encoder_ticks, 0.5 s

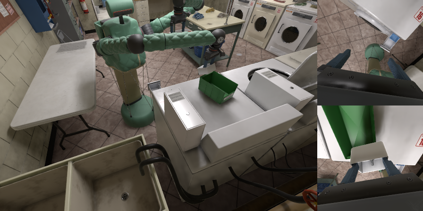R joints 109 -3 -102 60 -62 91 -119, 847 244 1138, -10 0 -100, -1 -100 0, 69. L joints 131 59 -95 126 -56 101 -110, 518 244 1288, 0 0 -100, 0 -100 0, 110. Torso joints 632. Camera 1363 -597 1713, -56 40 -73, 62 78 -5
3291,2015,885,2733,1338,3085,696,69,3536,2714,967,3482,1416,3200,798,110,632

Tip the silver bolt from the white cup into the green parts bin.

3292,1933,861,2603,1278,3048,714,72,3536,2712,967,3482,1417,3200,801,110,632
